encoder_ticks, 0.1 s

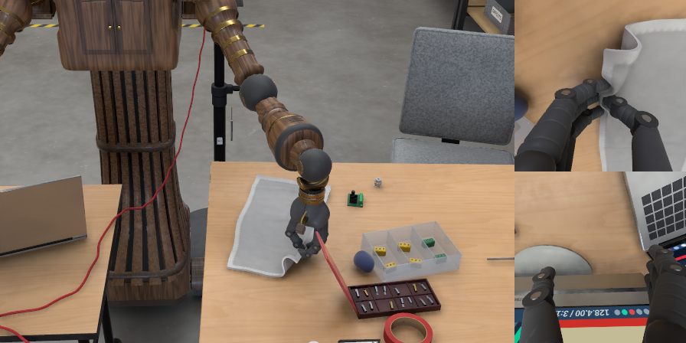R joints 47 22 58 16 -107 -102, 661 -452 115, 0 0 -100, 0 100 0, 126, tips 0 -75 145, 23 74 147, 0 74 147, -23 74 147. L joints 46 23 45 18 -91 47, 666 476 29, 5 -2 -100, -45 -89 -1, 3, tips 0 13 145, 23 4 144, 0 -8 148, -23 0 145. Torso joints 709. Camera 1901 248 1085, -83 7 -56, 7 100 3
2584,2302,2709,2226,833,886,126,0,-75,145,23,74,147,0,74,147,-23,74,147,2568,2310,2562,2247,1016,2585,3,0,13,145,23,4,144,0,-8,148,-23,0,145,709

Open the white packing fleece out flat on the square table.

2584,2302,2708,2226,833,886,126,0,-75,145,23,74,147,0,74,147,-23,74,147,2576,2310,2546,2245,1023,2580,0,0,4,141,23,2,145,0,-1,145,-23,-2,145,709
